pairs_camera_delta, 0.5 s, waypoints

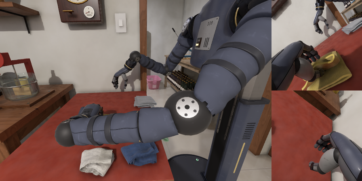R -103 -24 840, 3 94 35, -99 -2 12, 42, tips 15 18 124, 21 75 125, 4 75 125, -12 76 122, -28 77 110. L -165 130 566, 2 53 85, 2 85 -53, 31, tips 15 -24 125, 21 -69 125, 4 -69 126, -13 -69 122, -28 -70 109. Base. Camera 1161, -3 -94 -35

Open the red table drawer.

R: position x=+0 y=+0 z=+0 grip=+1 thumb thumb_x=+0 thumb_y=+0 thumb_z=+0 index index_x=+0 index_y=+0 index_z=+0 middle middle_x=+0 middle_y=+0 middle_z=+0 ring ring_x=+0 ring_y=+0 ring_z=+0 little little_x=+0 little_y=+0 little_z=+0 | L: position x=+0 y=-7 z=+5 grip=+18 thumb thumb_x=+0 thumb_y=+7 thumb_z=+0 index index_x=+0 index_y=-8 index_z=+0 middle middle_x=+0 middle_y=-8 middle_z=+0 ring ring_x=+0 ring_y=-9 ring_z=+0 little little_x=+0 little_y=-9 little_z=+0 | base forward=+0 left=+0 turn_left=+0.0
